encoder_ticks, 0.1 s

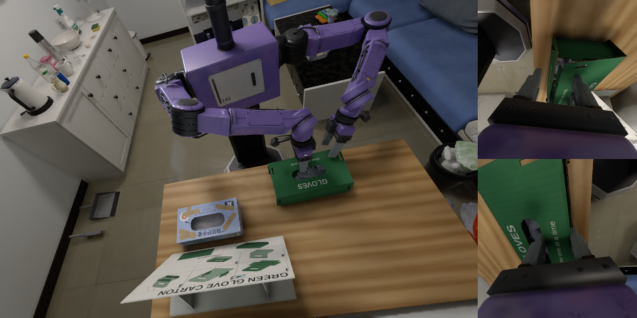R joints 108 -7 68 84 -50 -82 27, 421 127 98, 8 -1 -100, -99 13 -8, 48. L joints 82 86 91 130 -64 -76 -38, 407 246 108, 15 -36 -92, 97 -14 21, 61. Torso joints 703. Base. Camera 810 -78 818, -57 -1 -82, 26 95 -20
3277,1966,2822,3007,1478,1121,2351,48,2976,3030,3087,3532,1324,1188,1619,61,703,0,0,2048

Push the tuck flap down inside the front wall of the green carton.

3274,1967,2820,3008,1477,1125,2349,45,2972,3027,3083,3529,1320,1192,1616,60,703,0,0,2048
